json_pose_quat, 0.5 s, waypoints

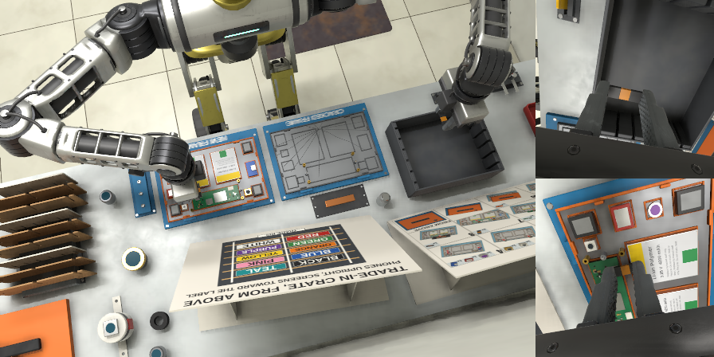R 359 -190 43, 0 0 -100, -100 1 0, 18. L 362 395 99, 0 0 -100, 100 -1 0, 33. Base. Camera 668 -67 989, -29 5 -96, 25 97 -2
{"right": {"position": [0.359, -0.190, 0.043], "rotation": [0.001, 0.704, -0.710, 0.001], "gripper": 0.018}, "left": {"position": [0.362, 0.395, 0.099], "rotation": [0.000, 0.710, 0.704, 0.001], "gripper": 0.033}, "base": [0.000, 0.000, 0.000]}

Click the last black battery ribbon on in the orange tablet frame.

{"right": {"position": [0.319, -0.369, 0.086], "rotation": [0.000, 0.704, -0.710, 0.002]}, "left": {"gripper": 0.029}}
